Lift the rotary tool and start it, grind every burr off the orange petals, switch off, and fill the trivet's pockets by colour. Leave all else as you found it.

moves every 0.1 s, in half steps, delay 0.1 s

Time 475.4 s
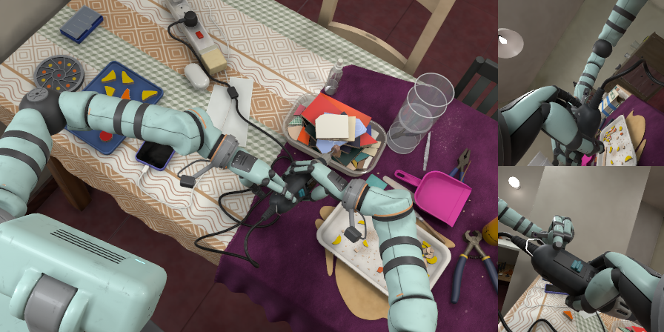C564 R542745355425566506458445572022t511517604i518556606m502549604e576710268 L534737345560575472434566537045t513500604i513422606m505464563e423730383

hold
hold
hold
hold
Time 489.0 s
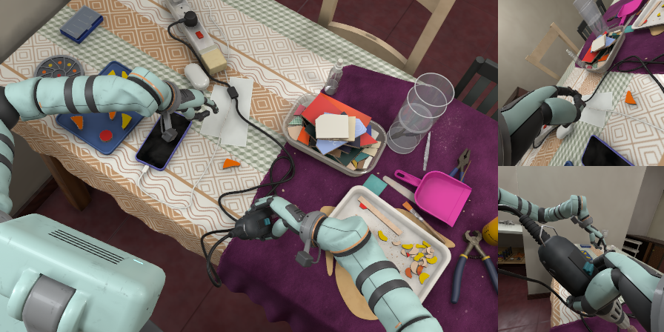C564 R524750336433574490464479591022t510518603i517554606m502550605e579693256 L493757398500600499421499439000t528434579i524408602m504466553e401728382

L517528501485546504500
L517532501484550506500
L518532500483552504500
L518530500484552503500
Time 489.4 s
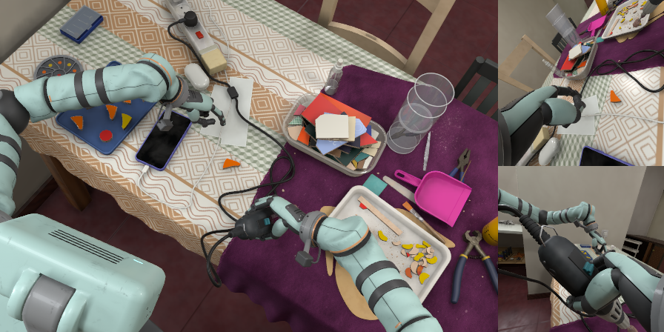C564 R524750336433574490464479591022t510518603i517554606m502550605e579693256 L497765398493599487405489472000t527434579i524408602m504467553e408732382

L518530500485550504500
L518532500484550506500
L518532500484552506500
L520532499485552504500
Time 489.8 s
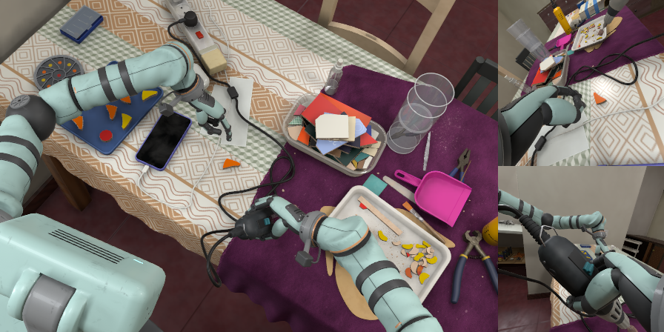C564 R524750336433574490464479591022t510518603i517554606m502550605e579693256 L500772398484597480401485507000t527434579i524408602m504467553e418735381

L520530499485548504500
L518528500485546504500
L513522500490536503500
L506512498494524502500
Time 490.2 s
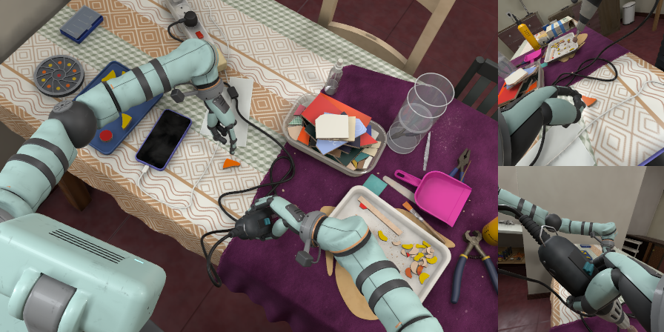C564 R524750336433574490464479591022t510518603i517554606m502550605e579693256 L505779399472593476412486545000t527434579i524408602m504467553e439733378

L500504497497514503500
hold
hold
hold
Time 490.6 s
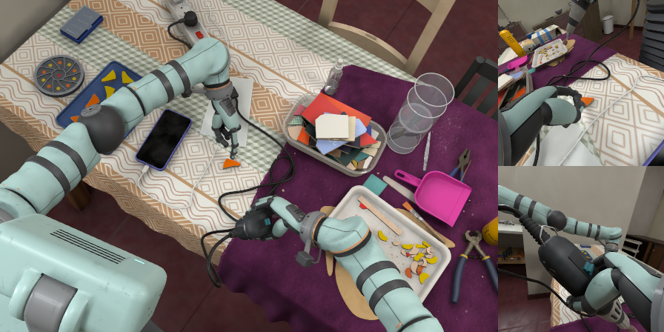C564 R524750336433574490464479591022t510518603i517554606m502550605e579693255 L506782399468592476418486556000t527434579i524408602m504467553e450730374

hold
hold
L495496494
hold
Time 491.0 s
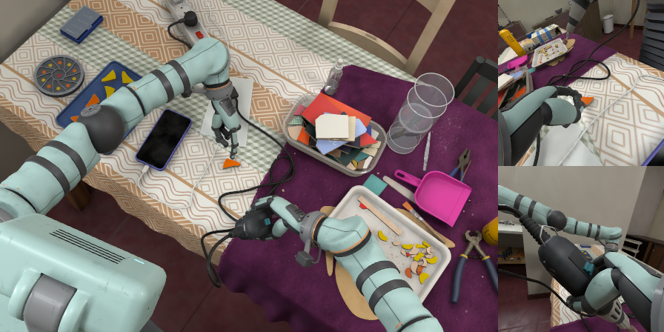C564 R524750336433574490464479591022t510518603i517554606m502550605e579693255 L506782399468592476418486556000t527434579i524408602m504467553e450730374

L495494494
hold
hold
hold
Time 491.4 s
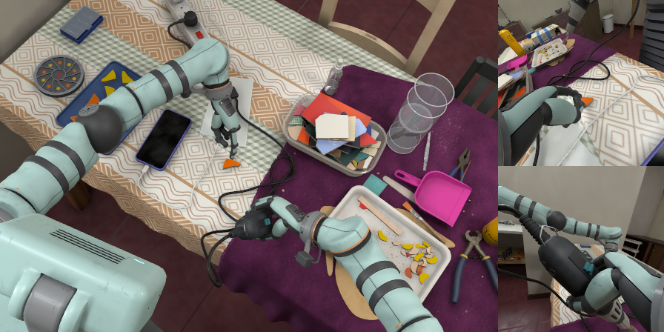C564 R524750336433574490464479591022t510518603i517554606m502550605e579693255 L506781399468592476418486556000t527434579i524408602m504467553e449730375

R495496504500502500500 L496506495
R489498512501504502500 L495514494502498499500
R481502521503508500500 L495516494
R473504530503512500500 L496514495
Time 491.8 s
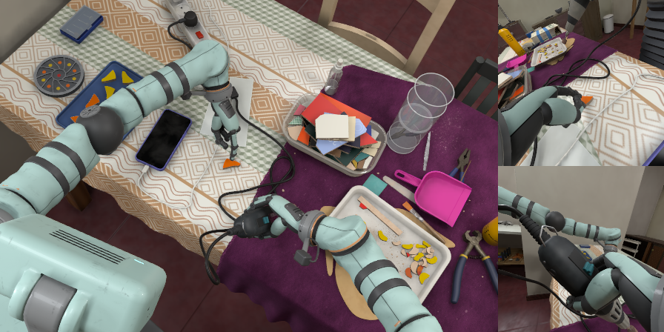C564 R523750338432573492466478591022t510518603i517554606m502550605e579695258 L505784398468592476418486555000t527434579i524408602m504467553e449732374

R470504533504512502500 L496512495
R470504536505512503500 L495512497
R470506536505512503500 L496514495i498501501
R471508537503514503500 L498516494
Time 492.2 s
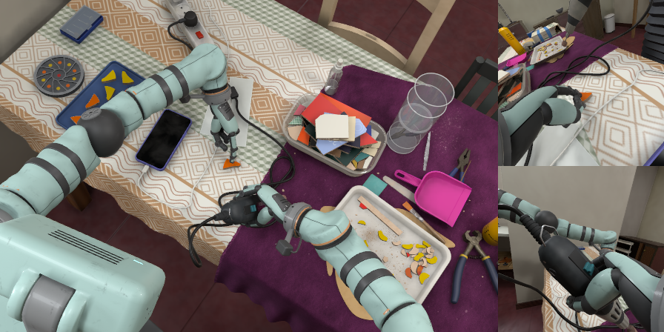C564 R517752345431572499473476593022t510518603i517554606m502550605e578698262 L505786399470592476417487555000t527434579i526406601m504467553e450732373

R471506537503514503500
R471506537505512503500 Li496506503
R471506537505512503500 Li494507503
R471506537505514503500 L493508495504500505500
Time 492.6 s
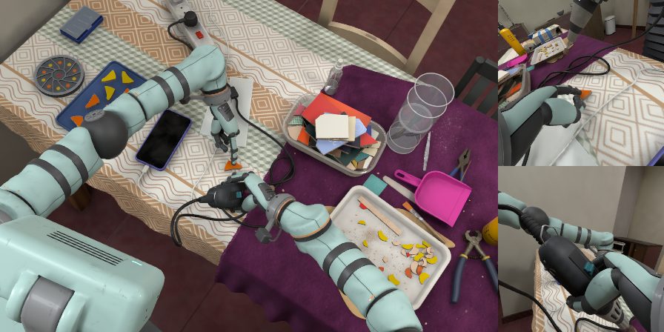C564 R511755354429570507483473595022t510518603i517554606m502550605e575703269 L506787398471592475417489555000t527434579i530402599m504467553e452732373

R470506536504514502500 Li493508504
R472504535504512502500 Li492510504
R475506529504510502500 Li492511505
R480506522504508502500 Li491512505
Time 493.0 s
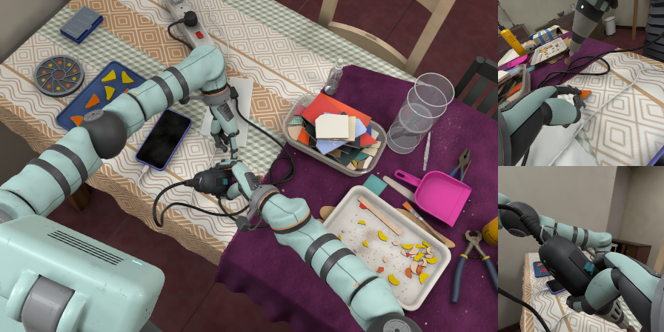C564 R505757362429568516492470595022t510518603i517554606m502550605e572709275 L506787398471592474417490555000t527434579i529402599m504467553e451732373

R487504516 Li491513505
R491504511500502500500 Li490514505
R491504508 Li490512505
R492506506 Li490515505
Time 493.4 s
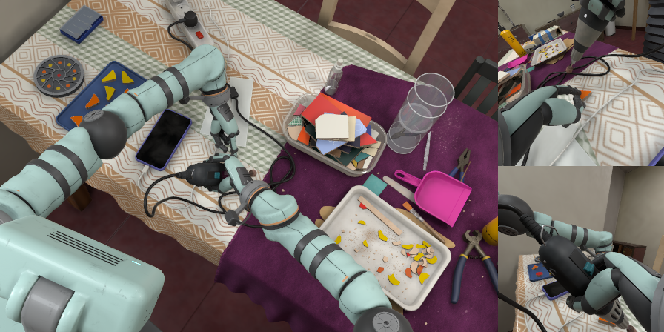C564 R501759367428567519496468595022t510518603i517554606m502550605e569714279 L506787398471592474417490556000t527434579i528403599m504467553e451732373

R494504508 Li490514505
R494504508 Li489515505
R494506508 Li489516505
R494506508 L494510500
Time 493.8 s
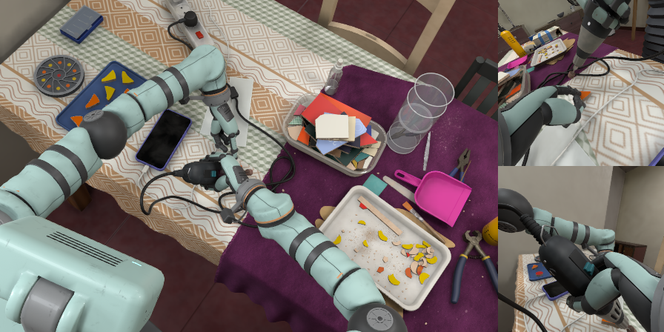C564 R499761368428567519496468595022t510518603i517554606m502550605e568716280 L506787398472592474418490556000t527434579i527403600m504467553e452732373

R492504509 Li489517505
R492504509 Li489518505
R494504508 Li489518505
R492504506 Li489519505
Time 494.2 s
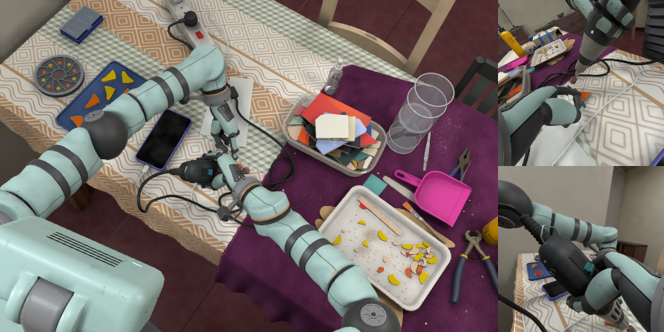C564 R498763370428567519496468595022t510518603i517554606m502550605e566718282 L506787398472592474418490556000t527434579i526404600m504467553e452732373

R494502505 Li489519505
R498500504 Li489520505
R500498503
Li491520505
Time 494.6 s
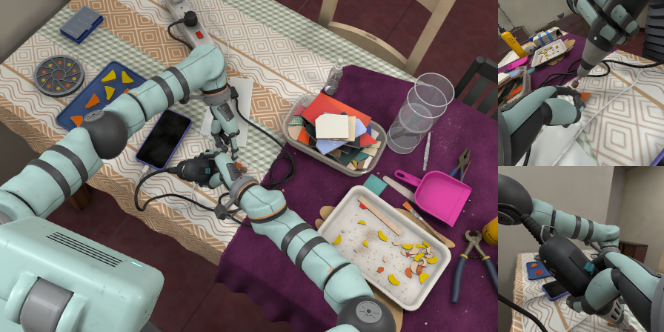C564 R497764371428567519496468595022t510518603i517554606m502550605e565719283 L506786398472592474418491556000t527434579i524406601m504467553e452731373

hold
Li492520505
hold
hold
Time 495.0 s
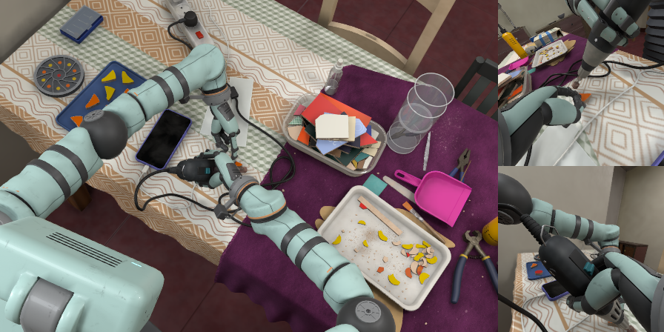C564 R496764371428567520496468595022t510518603i517554606m502550605e565719283 L506786398472592474417491556000t527434579i523407602m504467553e452731373

R501498502
hold
R500496503 Li493519504
hold
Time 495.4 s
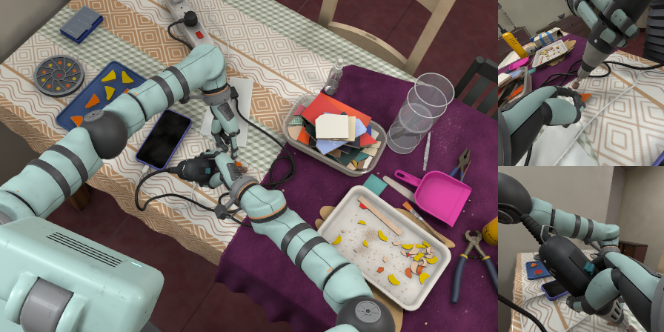C564 R497765372428567520496468595022t510518603i517554606m502550605e565719283 L506786398472593474417491556000t527434579i523407602m504467553e452731373

hold
hold
hold
R500502503499500496500 Li494519503
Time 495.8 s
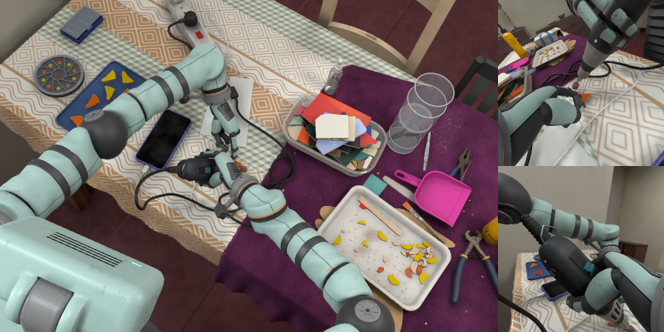C564 R497765372428567520496468595022t510518603i517554606m502550605e565719283 L506786398472593474417491556000t527434579i523407602m504467553e452731373

R498508507499498493500
R495508510
R495504507
R495500504 Li494518503
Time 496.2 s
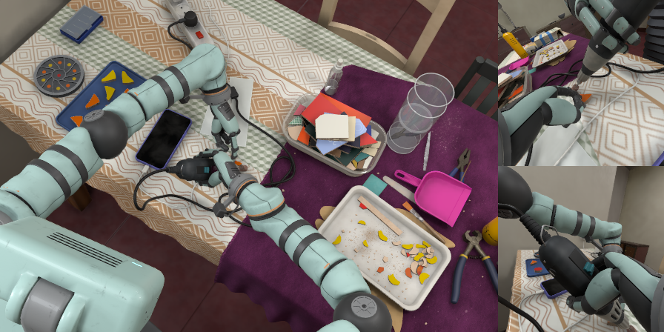C564 R496767373430569519494469595022t510518603i517554606m502550605e564719285 L506786398473593474417491555000t527434579i523410602m504467553e452731373

R497498503
R498498501
R498498501
Li494517503
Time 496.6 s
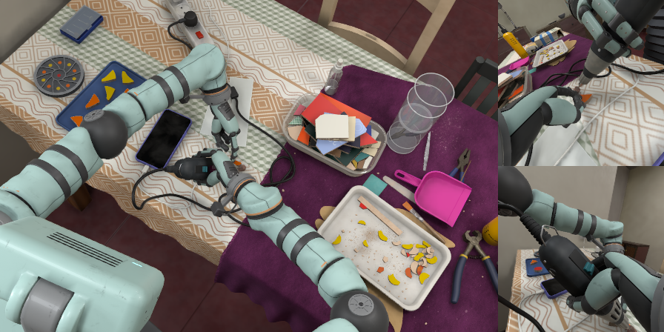C564 R495767373430569519494469595022t510518603i517554606m502550605e563719286 L506786398473593474417491555000t527434579i523410602m504467553e452731373

hold
Li495516503
Li495516504
hold
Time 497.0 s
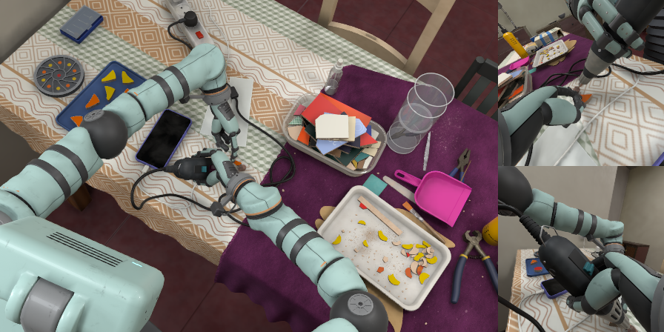C564 R495767374430569519494469595022t510518603i517554606m502550605e563719286 L506786398473593474417491555000t527434579i523410602m504467553e452731373

Li495515504
R500496500499496498500 Li494513503
R502496499499494498500
R502496499500494500500 Li494512503
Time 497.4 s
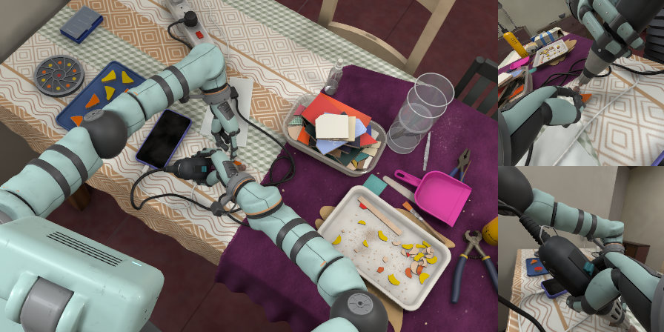C564 R495767374430570517492469595022t510518603i517554606m502550605e563718286 L506786398473593474417491555000t527434579i524410603m504467553e452731373

R500496497500496500500
hold
R500496500 Li495512503
Li495511503
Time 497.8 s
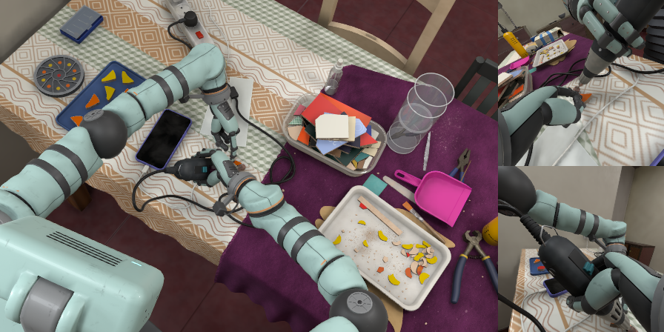C564 R495767373430569516490469595022t510518603i517554606m502550604e563719286 L506786398473592474417491555000t527434579i524409603m504467553e452731373

hold
hold
Li494511503
hold
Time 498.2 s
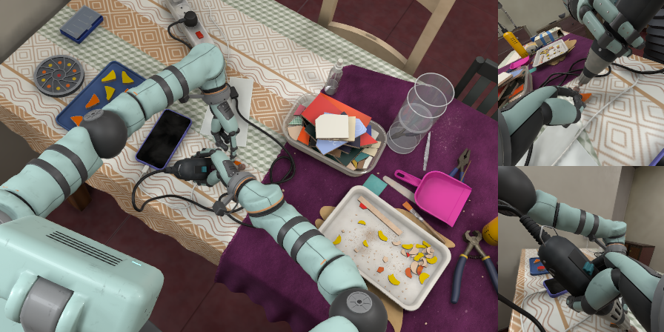C564 R495768373430569516490469595022t510518603i517554606m502550604e563719286 L506786398473592474417491555000t527434579i524409603m504467553e452731373

Li494510503
Li494510502
hold
hold
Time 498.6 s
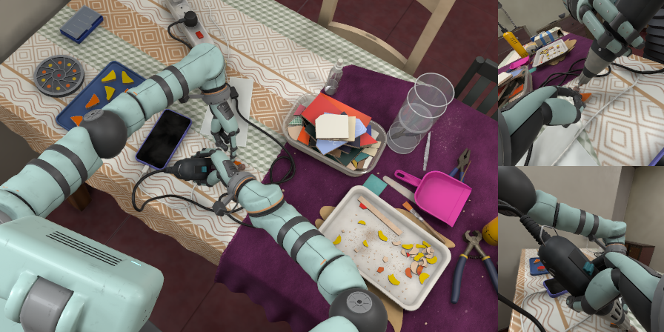C564 R495767373430569516490469595022t510518603i517554606m502550604e563719286 L506786398472592474417491555000t527434579i524408602m504467553e452731373

hold
hold
hold
hold
